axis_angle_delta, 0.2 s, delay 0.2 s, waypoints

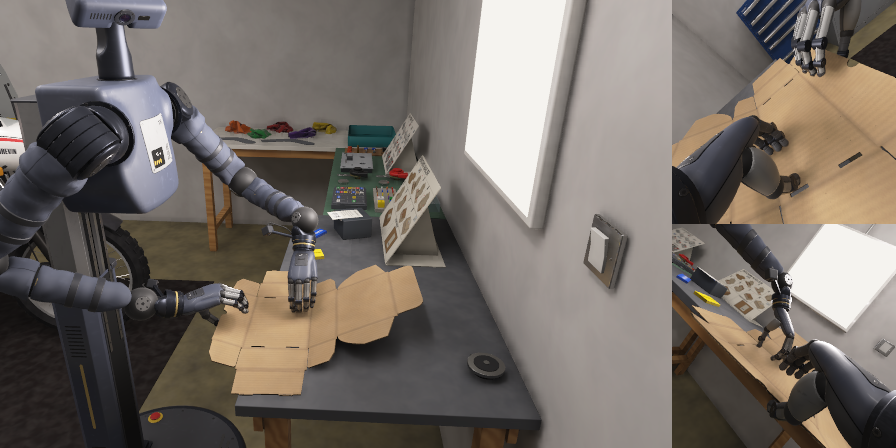R 272 -42 835, 57 28 -77, 70 33 64, 48, tips 15 13 124, 21 76 125, 4 76 126, -12 77 122, -27 79 110. L 421 52 817, 1 0 -100, 0 100 0, 44, tips 16 -17 124, 20 -76 125, 4 -76 125, -12 -77 122, -28 -79 109. Base. Camera 541 -1060 1487, -2 93 -37, 100 2 2

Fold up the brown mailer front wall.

right position: 2.6 0.0 3.0; rotation: -0.34 0.74 -0.58 8.0; gripper: 3.5; thumb: -0.1 0.7 0.0; index: 0.0 0.0 0.0; middle: 0.0 0.0 -0.1; ring: 0.0 0.0 0.0; little: 0.0 0.0 0.0
left position: -0.2 0.0 -1.2; rotation: 0.33 0.37 -0.87 0.5; gripper: 4.1; thumb: -0.3 -0.7 -0.1; index: 0.0 -0.4 0.0; middle: 0.0 -0.1 0.1; ring: 0.0 0.0 0.0; little: 0.0 0.0 0.0
base: 0.0 0.0 -0.1
